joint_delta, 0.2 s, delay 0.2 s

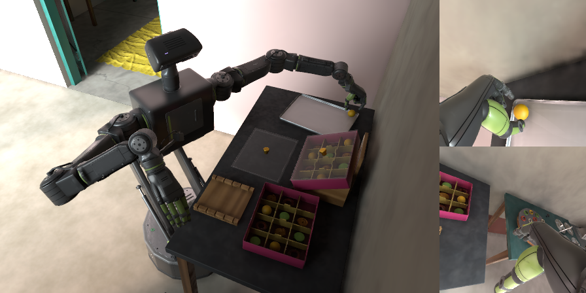R joints 98 63 -63 123 -100 97 -124, 423 -249 238, 0 0 -100, 100 0 0, 96, tips 15 -12 123, 21 106 124, 4 106 125, -13 107 122, -28 104 102. L joints 75 94 -80 58 83 -50 18, 344 798 55, 1 0 -100, -64 -77 -1, 29, tips 15 -16 124, 15 -78 126, 7 -43 74, -10 -41 66, -22 -39 59. Torso joints 329. Base. Camera 985 -504 1053, -58 44 -69, 61 79 -2

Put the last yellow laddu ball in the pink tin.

L496501495497508508496501t500500500m500500500r500500500l500500500 B500500500
